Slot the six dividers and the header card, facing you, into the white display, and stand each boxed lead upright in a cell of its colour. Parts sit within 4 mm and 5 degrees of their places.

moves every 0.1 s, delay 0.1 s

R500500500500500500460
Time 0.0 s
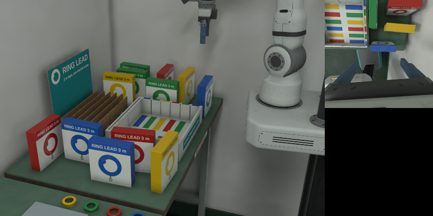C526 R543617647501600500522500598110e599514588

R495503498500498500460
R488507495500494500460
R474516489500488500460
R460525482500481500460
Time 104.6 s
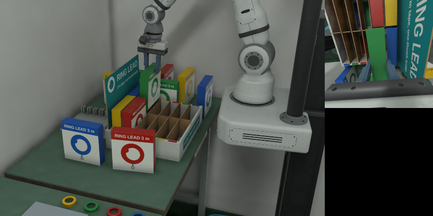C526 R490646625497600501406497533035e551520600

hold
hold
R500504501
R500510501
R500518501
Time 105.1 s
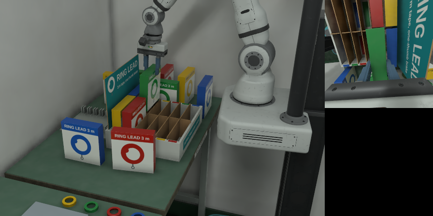C526 R490647625497600501406496533035e549521600

R499525501
R499532501
R499534500
R500531500
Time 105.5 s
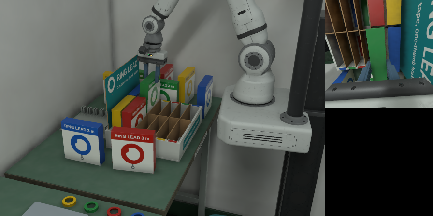C526 R489658625497600501406496533035e540525604

R500525500
R500516500
R500509500500500500510
R500503500500500500506
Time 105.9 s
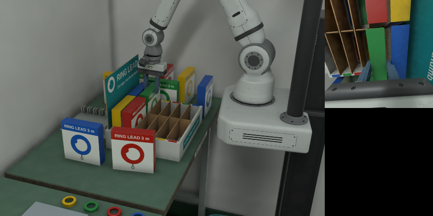C526 R489667625497600501406496533035e534529606

hold
R500500500
hold
hold
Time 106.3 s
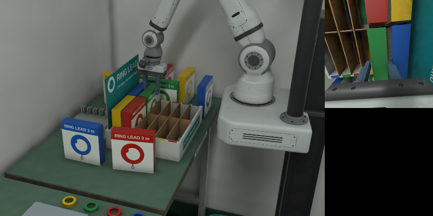C526 R489668625497600501406497533041e534529607

hold
R500494500
R500487500
R500476500
R501468502500501500505
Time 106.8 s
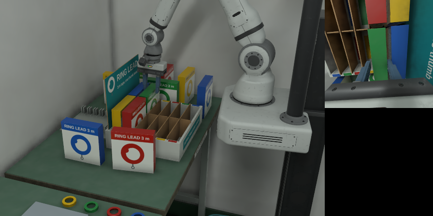C526 R489663625497600501406497533041e537527605

R503466510500506500500
R506470521500514500500
R507478539500525499500
R505485553499533499500
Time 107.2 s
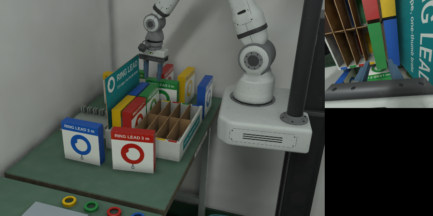C526 R491652631497600502411496545046e545523604

R496490560499538499500
R483492560500540499500
R467496551500541499500
R454501541500541499500
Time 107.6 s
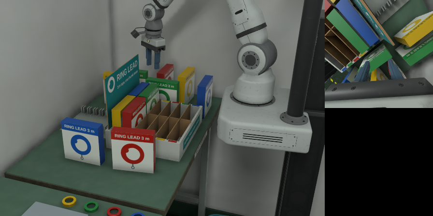C526 R487648656499600502452498588046e543527615

R446510530499540499500
R444518522499538500500
R445525516500536500500
R449527512500533501500
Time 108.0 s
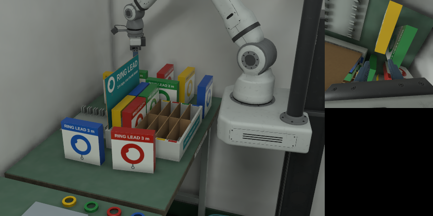C526 R468652667501600500497500600046e531537623

R461523508500525501500
R474515505500516501500
R488507502500508501500
R496502500
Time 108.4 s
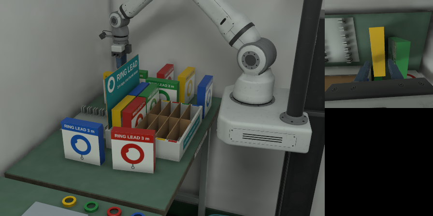C526 R454660671501600500529500596046e518551629

hold
hold
hold
R500505500
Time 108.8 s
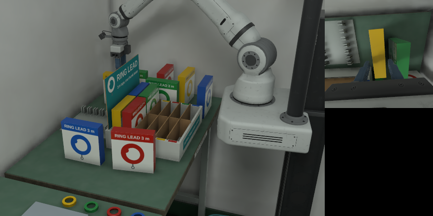C526 R454660671500600500530500595046e518551629

R500510500
R500516500
R500518500
R501516500
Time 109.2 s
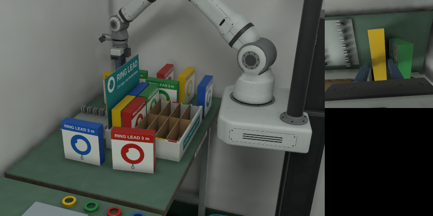C526 R454665671501600500530500596046e517552629

R501511500
hold
hold
hold
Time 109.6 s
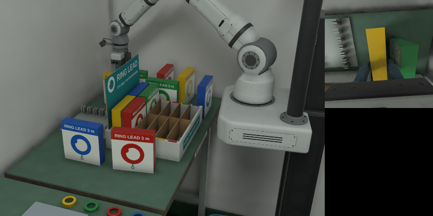C526 R454669671500600500530500596046e515555630

R500500500500500500485
R500500500
hold
hold
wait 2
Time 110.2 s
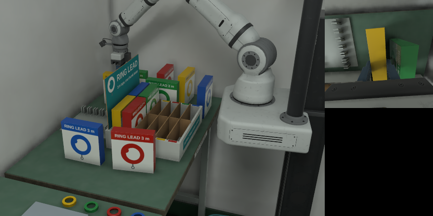C526 R454669671500600500530500596036e515555630

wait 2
R500491500
R500479500
R500460500
R501445499
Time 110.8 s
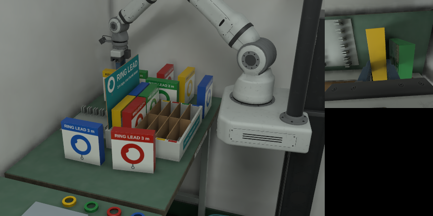C526 R454662671501600500530500596035e518551629

R503436497
R509437494
R522443489
R536450486
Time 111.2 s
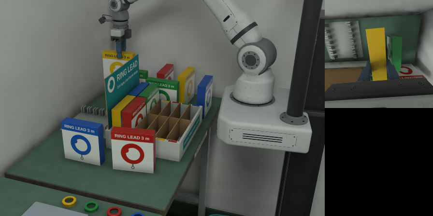C526 R457637669500600500530500596035e527539623

R548455487
R554460490500498500500
R559468493500488499500
R562477494501476499500
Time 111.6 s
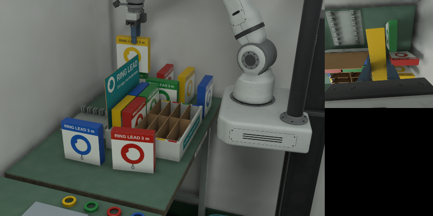C526 R475623664500600500527500596035e541528615

R565488490501463499500
R564495483501455500500
R554499467501451500500
R540499452501451500500
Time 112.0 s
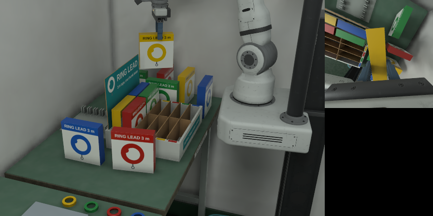C526 R502618655499600502468498595035e565517601

R519500439501451500500
R501501435501451500500
R489504440501455501500
R485507449500462501500
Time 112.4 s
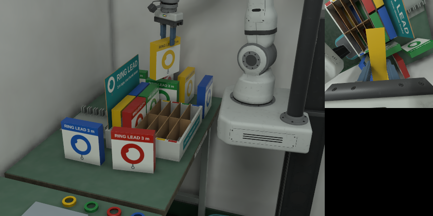C526 R505619633498600503420497560035e574514592

R488515467499475501500
R492523482499487500500
R496528494
R498529498500499500500
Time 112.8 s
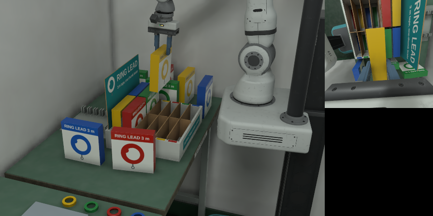C526 R500627621497600501406497533035e571515591

R500530500
R500530500
R500529500
R500527500
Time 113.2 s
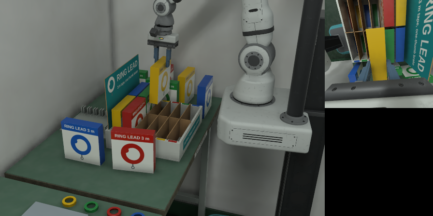C526 R500639621497600502406497533035e563516594

R500521500
R500513500
R500505500
R501501500
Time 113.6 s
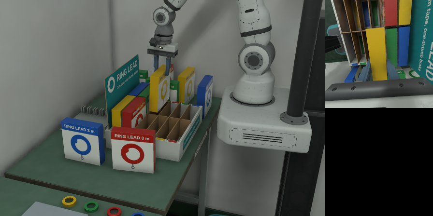C526 R500646621497600502406497533035e558518597

hold
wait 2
R500503500
R500509500
R500518500
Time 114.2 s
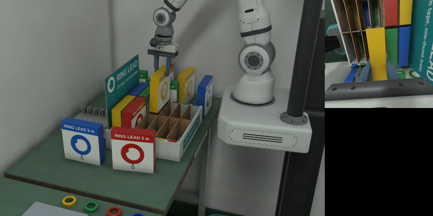C526 R500646621497600502406496533035e558518597

R499525500
R499532500
R499535500
R500531500
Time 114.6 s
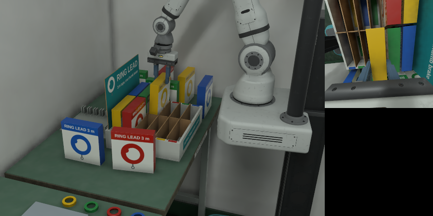C526 R500656621497600502406496533035e549521600

R500525500
R500516500
R500510500500500500510
R500503500500500500506
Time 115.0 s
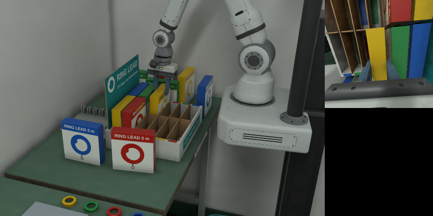C526 R500667621497600501406497533035e540525604

hold
hold
hold
hold
hold
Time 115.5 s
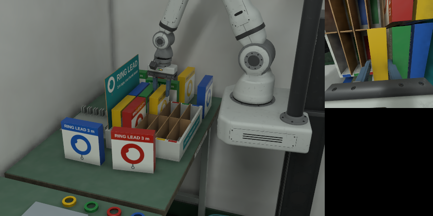C526 R500668621497600501406497533041e539526605

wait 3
R500495500
R500488500
R500477500
R501470501500501500513
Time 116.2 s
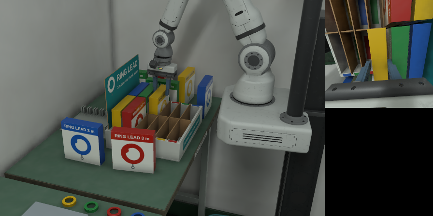C526 R500665621497600501406497533041e543524603

R500469506500508500500
R500475513500516500500
R496486522499529499500
R493495529499540499500
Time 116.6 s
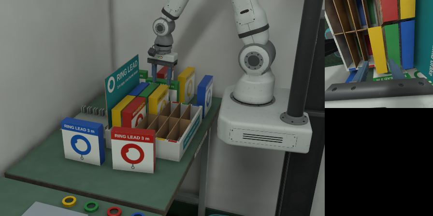C526 R500654624497600502410496543054e550520601

R490504534499547499500
R490508535499548499500
R495511536499549499500
R500512536499549499500
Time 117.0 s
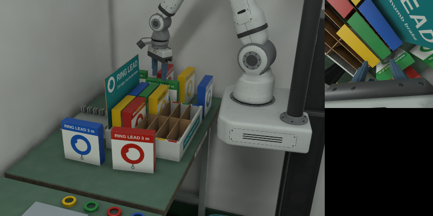C526 R497655638499600501457499590054e545524609

R509512532499548500500
R516510527500544500500
R517507518500534500500
R512505511500522500500
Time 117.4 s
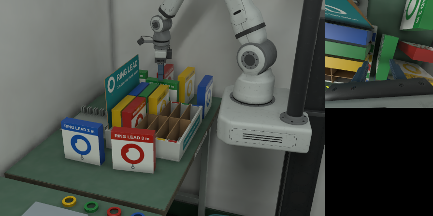C526 R501660650501600500520500598054e544527617

R506503505500511500500
hold
hold
hold
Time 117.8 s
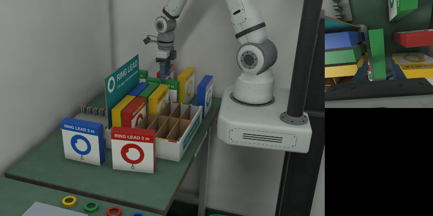C526 R504661652501600500534500594054e545527618

R500505499
R500510500
R500516500
R500518500
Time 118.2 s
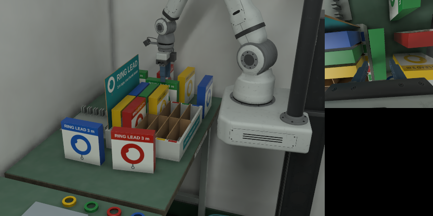C526 R504664652501600500533500594054e543528619

R500516500
R500511500
hold
hold
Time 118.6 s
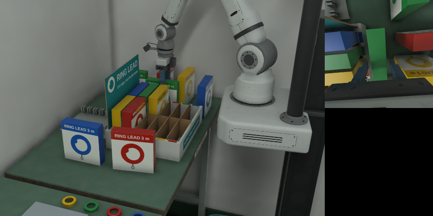C526 R504669652501600500533500594054e540531621

hold
R500500500500500500477
R500500500
hold
hold
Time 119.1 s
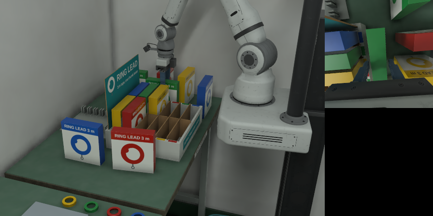C526 R504669652501600500533500594045e540531622

hold
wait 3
R500490500
R500478500
R500459500
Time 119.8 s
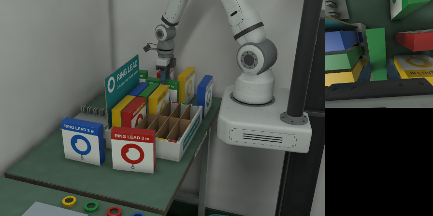C526 R503667652501600500533500594035e542529620

R500443500
R500432500
R500430499
R499435492500496500500
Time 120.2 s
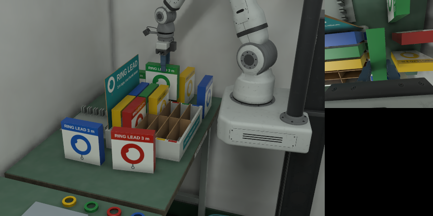C526 R504648652501600500533500594035e552522611

R497442483500489500500
R497458465501477500500
R497472449501467500500
R498483436501459500500
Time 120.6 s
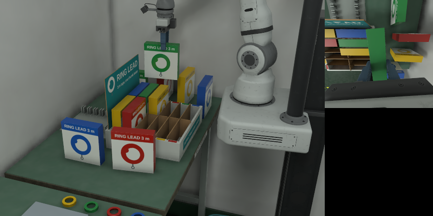C526 R502625645501600501519499598035e565516599

R499486432501456500500
R499488430500455500500
R496488429500455501500
R489489430500454501500
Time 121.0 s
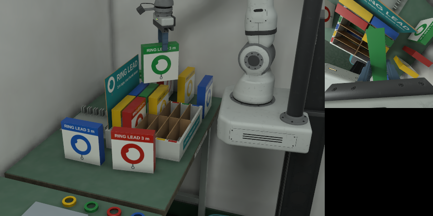C526 R501619619500600503461497592035e575514589

R483491433500455501500
R476497441500459501500
R474506452500466501500
R480521470499477500500
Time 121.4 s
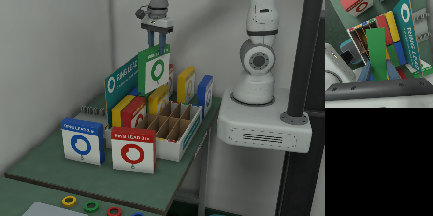C526 R494615594498600503415496553035e577514586

R489534485499488500500
R496543495
R498545499
R499545500500500500500
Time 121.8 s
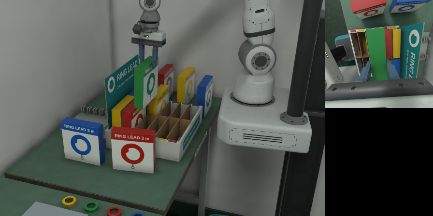C526 R488627586497600502406496533035e565515586

R500541500
R501531500
R501520500
R501509500
